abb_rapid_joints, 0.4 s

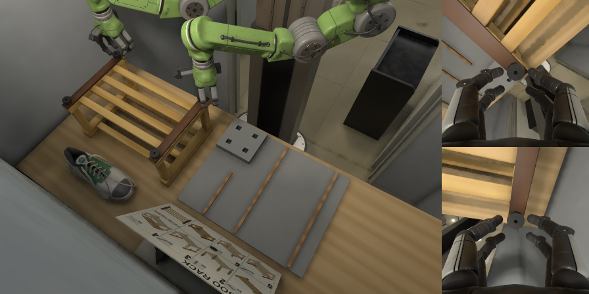R joints 46 -29 79 66 114 155 146, 335 -457 212, 0 0 -100, 21 -98 0, 41, tips 18 -28 147, 18 28 146, -18 27 146, -18 -27 147. L joints -46 -35 89 57 122 145 -147, 331 -60 212, 0 1 -100, -71 -71 -1, 40, tips 19 28 146, 18 -28 146, -18 -28 147, -18 27 146. Torso joints 827. Base. Camera 822 372 1024, -38 -31 -87, -57 82 -4
T_ROB_R: MoveAbsJ [45.6,-29.0,78.7,65.9,114.0,155.0,146.2], vmax, fine, tool0;
T_ROB_R: g_MoveTo 40.6;
T_ROB_R: Set_thumb [18.3,-28.4,146.8];
T_ROB_R: Set_index [18.4,28.3,146.4];
T_ROB_R: Set_middle [-18.4,27.2,146.4];
T_ROB_R: Set_ring [-18.4,-27.4,146.8];
T_ROB_L: MoveAbsJ [-46.0,-34.9,89.2,57.1,121.7,145.2,-147.3], vmax, fine, tool0;
T_ROB_L: g_MoveTo 40.2;
T_ROB_L: Set_thumb [18.8,28.3,146.5];
T_ROB_L: Set_index [18.4,-27.9,146.3];
T_ROB_L: Set_middle [-18.4,-27.5,146.7];
T_ROB_L: Set_ring [-18.4,27.3,146.4];
Set_torso [826.9];
Set_base [0.0,0.0,0.0];

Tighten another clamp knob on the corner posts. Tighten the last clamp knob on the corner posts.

T_ROB_R: MoveAbsJ [46.0,-28.4,84.0,56.8,120.2,147.7,107.0], vmax, fine, tool0;
T_ROB_R: g_MoveTo 41.1;
T_ROB_R: Set_thumb [18.3,-28.6,146.8];
T_ROB_R: Set_index [18.4,28.4,146.3];
T_ROB_R: Set_middle [-18.4,27.1,146.7];
T_ROB_R: Set_ring [-18.4,-27.3,146.5];
T_ROB_L: MoveAbsJ [-47.8,-29.0,80.5,62.8,116.1,152.2,-106.2], vmax, fine, tool0;
T_ROB_L: g_MoveTo 40.6;
T_ROB_L: Set_thumb [18.9,28.5,146.9];
T_ROB_L: Set_index [18.4,-28.0,146.2];
T_ROB_L: Set_middle [-18.4,-27.6,146.8];
T_ROB_L: Set_ring [-18.4,27.2,146.3];
Set_torso [828.0];
